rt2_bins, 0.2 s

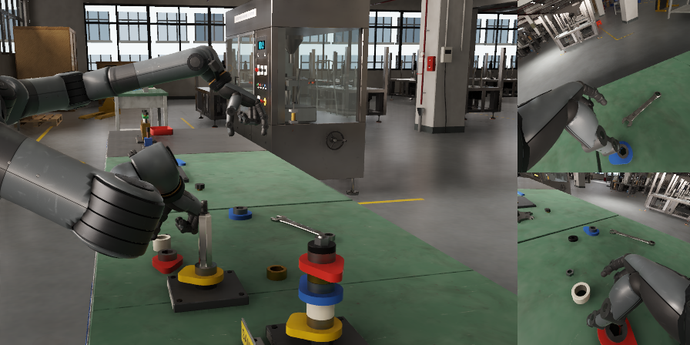R 452 96 52, -23 39 -89, 93 36 -8, 52, tips 17 0 123, 28 93 125, 6 44 75, -13 40 67. L 694 331 237, -3 -28 -96, -100 -3 4, 48, tips 17 -2 123, 27 -90 125, 6 -44 75, -13 -40 67. Base. Camera 274 -1059 415, 30 93 -20, 95 -31 0

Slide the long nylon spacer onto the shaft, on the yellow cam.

0 127 129 127 129 128 128 117 128 128 128 128 128 128 128 128 128 128 128 128 133 141 131 131 128 143 128 128 128 128 128 128 128 128 128 128 128 128 128 128 128 128
